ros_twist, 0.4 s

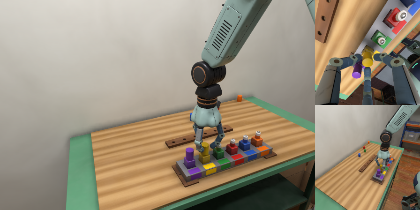R 372 89 961, 0 0 -100, -100 -8 0, 34, tips 0 -25 146, 22 12 147, -22 12 146. Base. Camera -115 401 1376, 87 -27 -42, -33 -94 -6

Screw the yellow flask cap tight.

twist: {linear: {x: 0.001, y: -0.003, z: -0.002}, angular: {x: -0.02, y: -0.02, z: -0.16}}
gripper: {position: 0.022}
thumb: {thumb_x: 0.000, thumb_y: 0.017, thumb_z: 0.001}
index: {index_x: -0.017, index_y: -0.010, index_z: 0.000}
middle: {middle_x: 0.014, middle_y: -0.007, middle_z: 0.000}
cmd_vel: {linear: {x: 0.000, y: 0.000}, angular: {z: 0.000}}
